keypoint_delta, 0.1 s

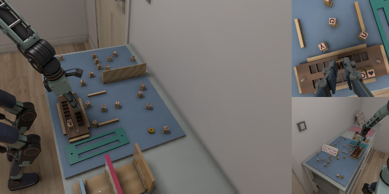R -223 686 585, 23 97 11, 43 0 -90, 17. Base. Camera 781, 8 72 69, 99 -11 0

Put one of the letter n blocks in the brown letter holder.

R502515501502500492496500503 B500500500
